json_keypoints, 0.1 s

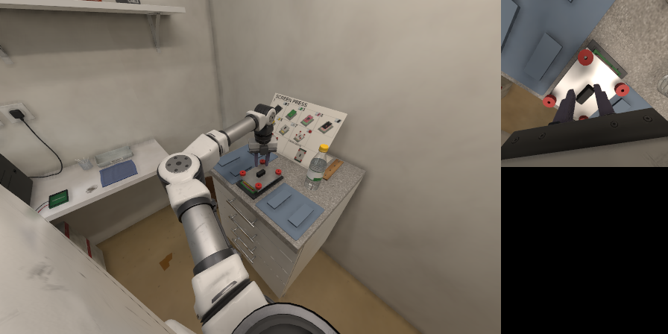R 782 265 94, 0 1 -100, 55 -84 0, 35. Base. Camera 246 39 555, 68 36 -64, 46 -89 0
{"arm": {"points": [781.6, 264.2, 213.7, 767.1, 288.0, 93.8, 797.1, 242.0, 93.6]}, "base": [0.0, 0.0, 0.000]}

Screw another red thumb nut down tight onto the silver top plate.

{"arm": {"points": [795.0, 269.1, 210.4, 771.6, 282.8, 90.4, 819.4, 256.0, 90.5]}, "base": [0.0, -0.1, 0.000]}
